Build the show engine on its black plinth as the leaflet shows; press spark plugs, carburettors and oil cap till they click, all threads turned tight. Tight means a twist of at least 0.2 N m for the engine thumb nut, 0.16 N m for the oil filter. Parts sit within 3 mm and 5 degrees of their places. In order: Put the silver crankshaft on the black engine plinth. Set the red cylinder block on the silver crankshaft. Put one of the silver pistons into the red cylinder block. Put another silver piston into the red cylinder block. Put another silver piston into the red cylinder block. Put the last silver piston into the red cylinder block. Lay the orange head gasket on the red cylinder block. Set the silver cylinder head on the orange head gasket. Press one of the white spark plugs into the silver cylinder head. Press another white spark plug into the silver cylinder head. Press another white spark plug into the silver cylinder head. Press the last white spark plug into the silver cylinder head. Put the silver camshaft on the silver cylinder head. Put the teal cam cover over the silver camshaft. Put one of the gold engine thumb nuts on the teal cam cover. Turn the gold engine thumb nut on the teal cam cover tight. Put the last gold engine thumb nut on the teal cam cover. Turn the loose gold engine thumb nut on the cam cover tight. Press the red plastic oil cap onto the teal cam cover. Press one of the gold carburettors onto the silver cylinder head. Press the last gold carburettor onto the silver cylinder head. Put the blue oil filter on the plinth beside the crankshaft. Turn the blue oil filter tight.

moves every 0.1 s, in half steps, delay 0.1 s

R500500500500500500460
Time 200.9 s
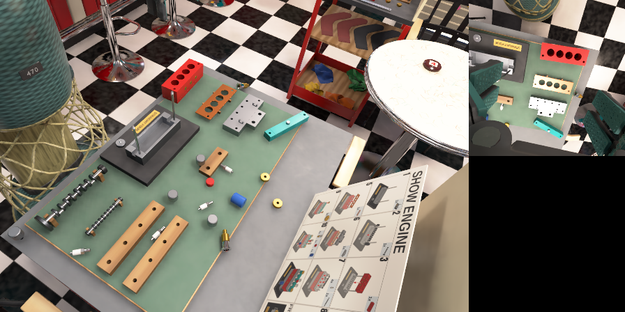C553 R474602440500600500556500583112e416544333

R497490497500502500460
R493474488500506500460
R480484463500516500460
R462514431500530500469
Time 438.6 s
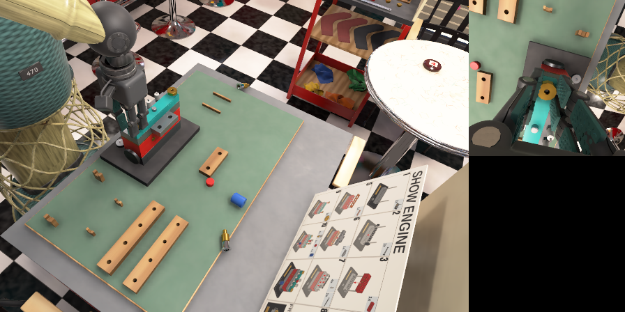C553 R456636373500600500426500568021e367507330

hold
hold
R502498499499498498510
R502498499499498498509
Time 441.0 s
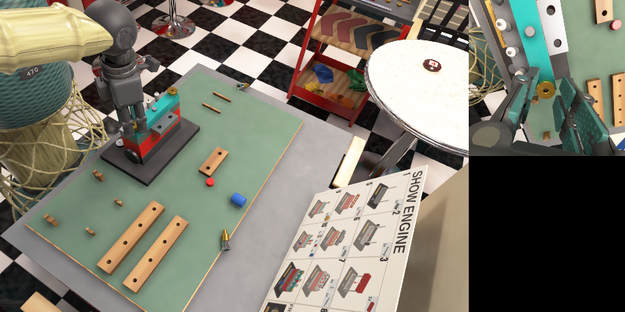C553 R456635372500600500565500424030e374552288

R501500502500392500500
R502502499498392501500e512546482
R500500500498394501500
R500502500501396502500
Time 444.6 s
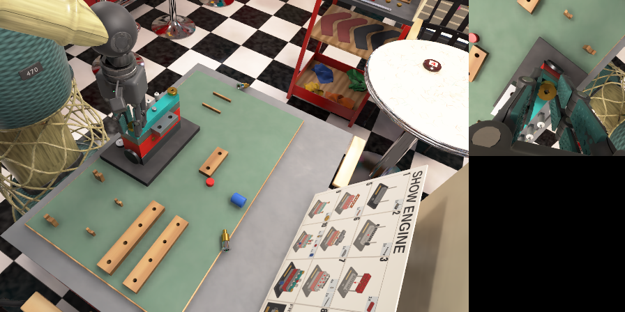C553 R456636373500600500405500532021e368515319

hold
R502498499500504500500
hold
R502498499500500500510
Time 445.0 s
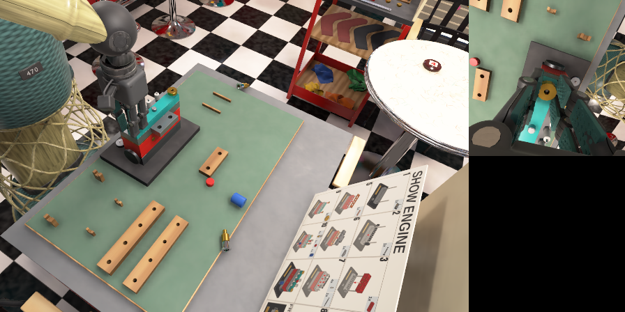C553 R456636373500600499412500547021e368513322

R502498499500500500509
hold
hold
R499500503500494500500
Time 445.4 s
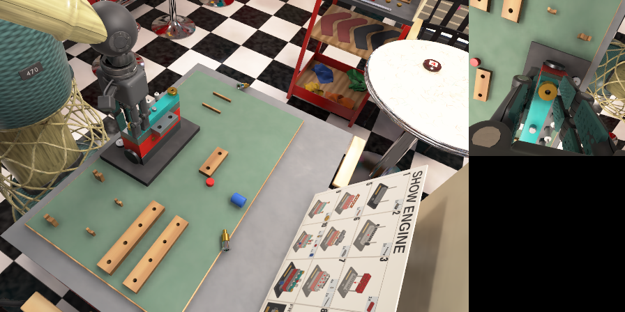C553 R456636372500600499412500547030e368513322

R499498503500456500500
R500496500500416500500
R501496497500400500500
R499498498500396500500
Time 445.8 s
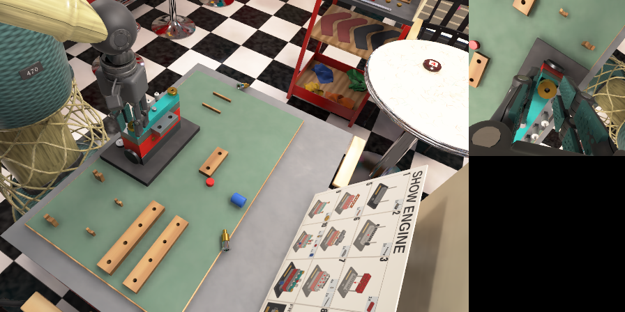C553 R456635373500600499400500507030e368521312

R498500501500396500500
R501502502501396502500
R500504500499396503500
R500506500500402500470
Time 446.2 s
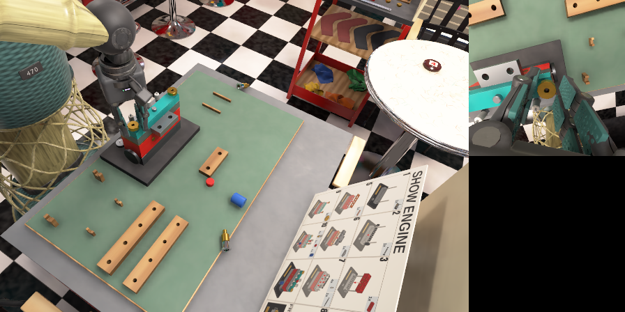C553 R456635373500600500424500435030e370532301

R501504502500438500500e507538471
R500502500500478500500
hold
R500500500500508500500
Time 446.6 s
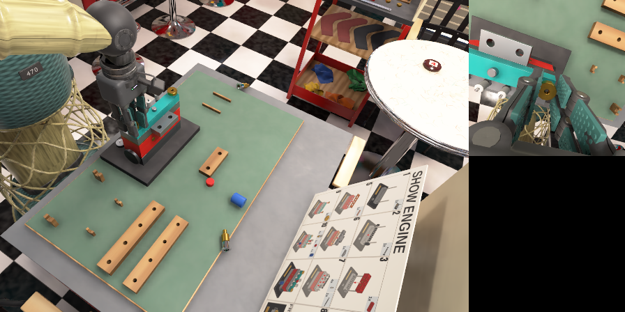C553 R456636373500600499454500411021e371537297

R500500500500544500500
R502500499500576500500
R502500499500560500500
hold
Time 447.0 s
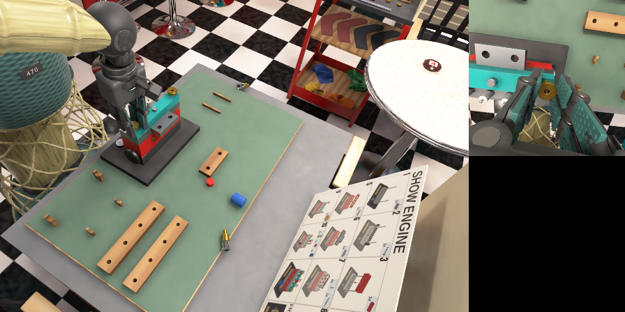C553 R456636373500600500427500431023e370533301

hold
R502500499497504499500
hold
hold
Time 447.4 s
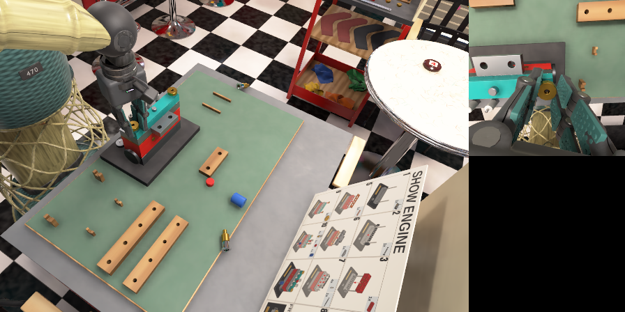C553 R456636373500600500424500435022e370532301

R502500499500540500500
R502500499500572500500
R502500499497556499500
hold
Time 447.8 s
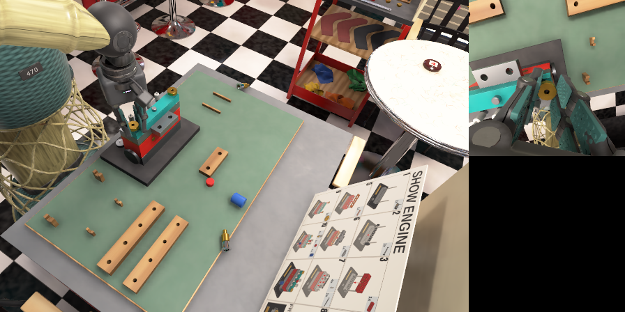C553 R456636373500600500408500462021e370527306

hold
R502500499500502500500
R502500499500502500510
R502500499500502500509
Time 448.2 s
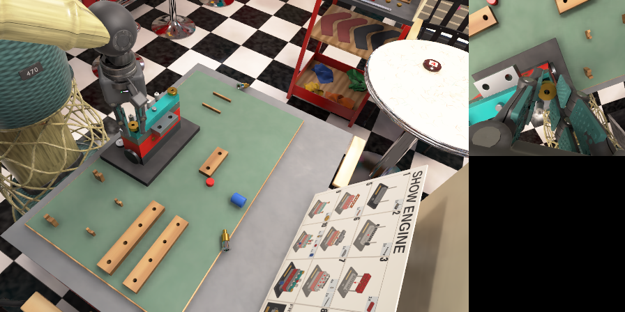C553 R456636373500600499406500465021e370526306

hold
hold
R498498501500492500500
R498496501500456500500
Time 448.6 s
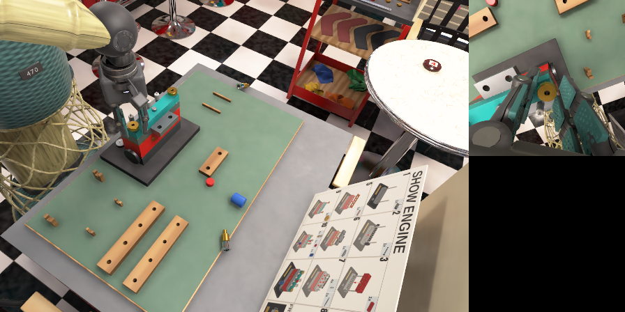C553 R456636373500600499406500465030e370526306

R500494500500418500500
R500498500500400500500
R500500500500396500500e509558455
R501500502501396502500
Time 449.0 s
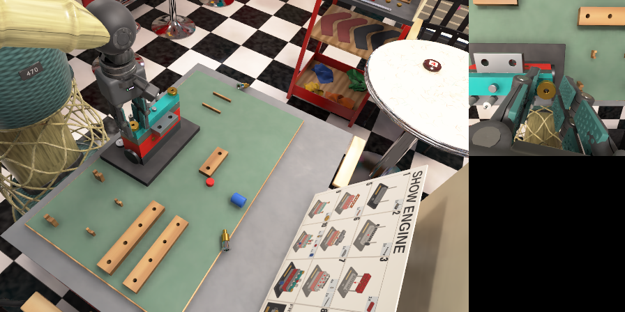C553 R456635373501600499443500418030e371536297

R500500500501396502500
R500504500500396500500
R501506502500402500470
R500504500498438501500
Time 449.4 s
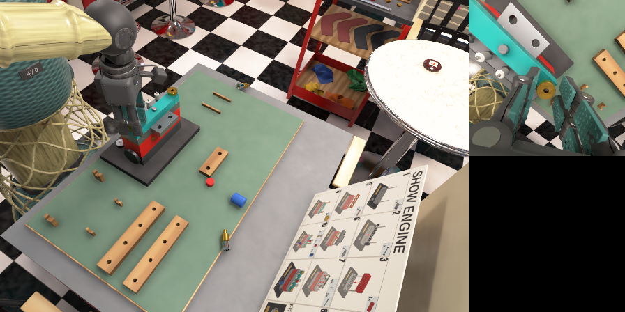C553 R456636373500600500517499401030e373547291

hold
hold
R502502499500508500500
R502502499500544500500
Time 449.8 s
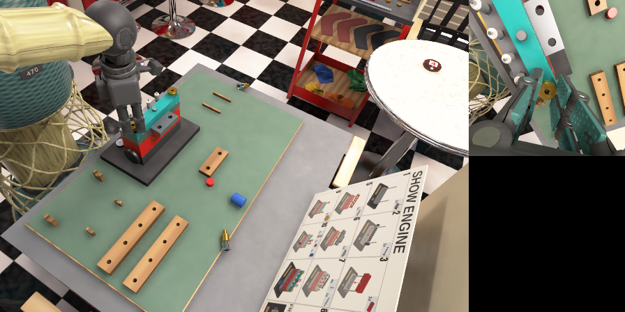C553 R456636373500600499534499406021e373548290

R502500499500584500500e493468518
R502500499499604498500
R502500499499608498500
R502500499500608500500
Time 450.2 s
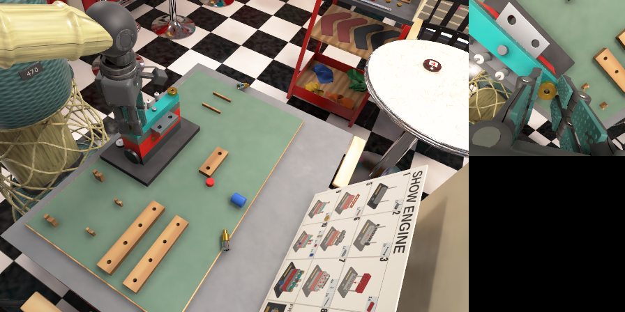C553 R456636373500600500476500403022e372540295

R502500499500600500500
R502498499497564499500
hold
R502498499500506500500
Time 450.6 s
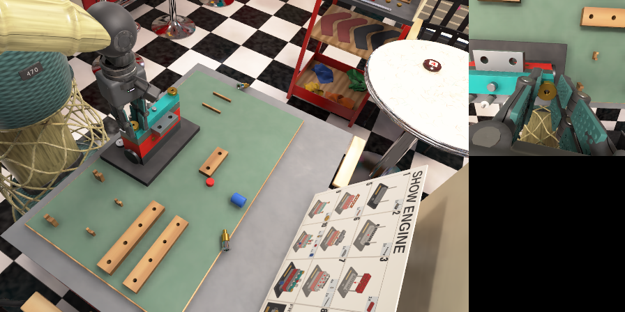C553 R456636373500600499428499431023e371533301

hold
R502498499500502500510
R500498500499502498507
hold
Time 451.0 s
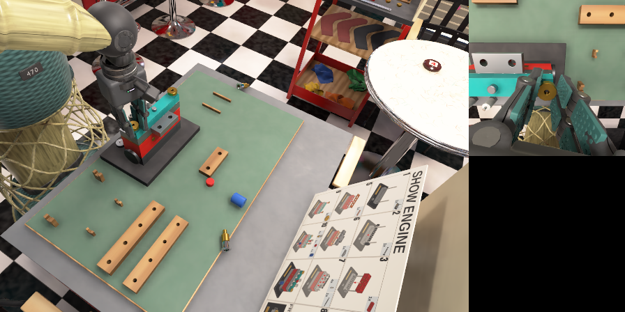C553 R456636373500600500428500431028e370533301

hold
hold
hold
hold
R501482502e497502497
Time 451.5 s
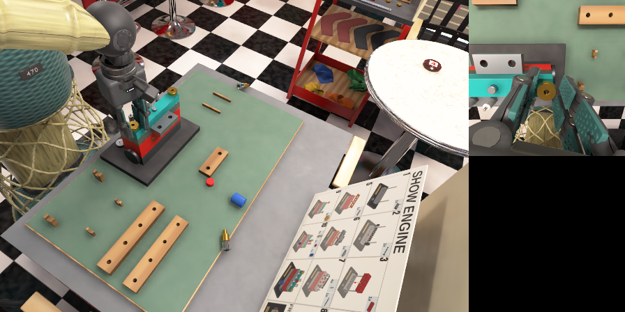C553 R456636373501600499427500432030e370532301

R504464500
R517446495500504500500
R535444490501506502516
R562484483501510502500
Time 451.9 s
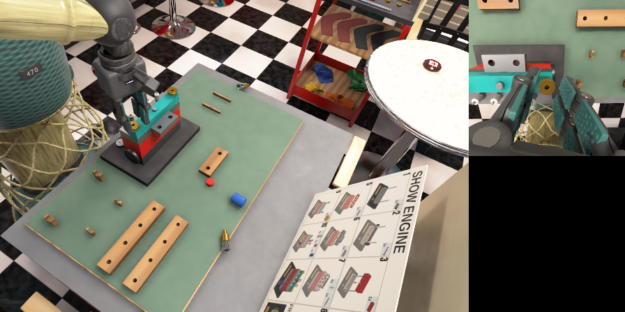C553 R458627372501600499426500433030e369531301

R585534475500514500500
R596562470498518501500
R594566471498518501500
R592566472499516498500
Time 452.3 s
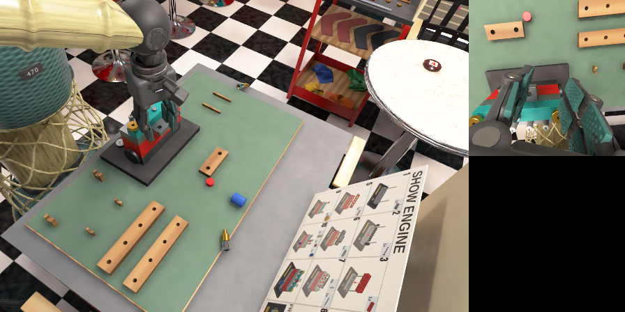C553 R476634366499600499419499441046e383536305

R592568470499516498500
R590572471499516498500
R584576473499514498500
R563580480499510498500
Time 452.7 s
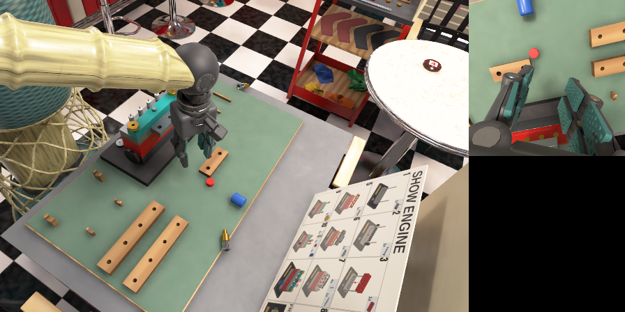C553 R496648360499600500413499451046e399547309

R540580487499508498500
R519564494
R507540497
R500520500
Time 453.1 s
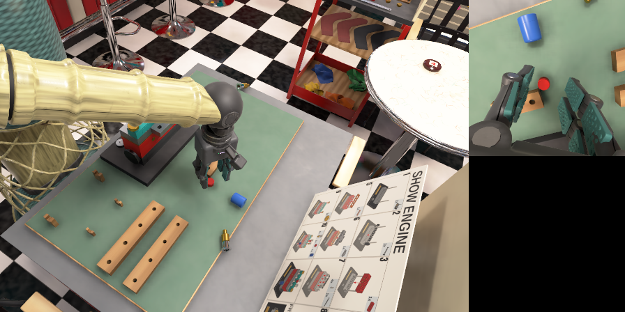C553 R503663358499600500410499455046e406555310

hold
hold
hold
R500512500
